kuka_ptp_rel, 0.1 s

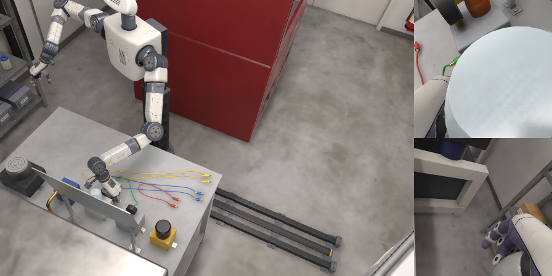R joints 9 82 -31 130 35 -60 78, 444 -350 177, 3 11 -99, 95 -32 0, 43, tips 15 5 125, 15 83 125, 6 43 73, -10 40 65, -21 39 59. L joints 35 32 -28 65 13 -96 122, 587 451 35, 21 -10 -97, 37 -91 17, 15, tips 17 -26 106, 17 -68 107, 7 -44 68, -10 -40 59, -22 -41 53. Torso joints 851. Base. Camera 993 1303 1681, -50 -38 -78, -69 72 9

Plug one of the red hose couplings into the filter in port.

R: PTP_REL {A1 0.84, A2 -4.52, A3 -1.32, A4 -0.77, A5 -2.86, A6 -2.68, A7 0.18}
R: GRIP(27.6)
R: SET_thumb({thumb_x 0.5, thumb_y 9.9, thumb_z -0.7})
R: SET_index({index_x 0.4, index_y -10.3, index_z -0.8})
R: SET_middle({middle_x 0.0, middle_y 0.0, middle_z -2.3})
R: SET_ring({ring_x 0.0, ring_y -0.4, ring_z -1.8})
R: SET_little({little_x -0.3, little_y 0.0, little_z -2.1})
L: PTP_REL {A1 -1.82, A2 1.29, A3 0.69, A4 4.54, A5 0.56, A6 -2.25, A7 0.34}
L: GRIP(14.3)
L: SET_middle({middle_x 0.0, middle_y -0.4, middle_z 1.2})
